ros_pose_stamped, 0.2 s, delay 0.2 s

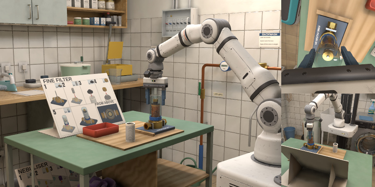R 700 0 149, 0 -1 -100, 88 48 -1, 68. Camera -574 1091 441, 78 -61 -15, -62 -79 0
pose: {position: {x: 0.7003, y: 0.0001, z: 0.1485}, orientation: {x: -0.511, y: -0.860, z: 0.004, w: 0.000}}
gripper: {position: 0.0675}

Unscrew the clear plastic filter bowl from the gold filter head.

pose: {position: {x: 0.7003, y: -0.0002, z: 0.1483}, orientation: {x: -0.841, y: -0.541, z: 0.005, w: -0.002}}
